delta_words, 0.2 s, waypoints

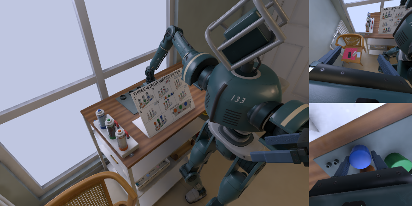R -58 844 1098, 1 100 0, -86 0 -51, 63. L 243 367 262, -70 60 39, 67 38 63, 110. Base. Camera 882, -3 64 77, 100 4 0

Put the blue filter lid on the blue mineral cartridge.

R up 1 tipaway 0 close 9 L right 0 B500500500
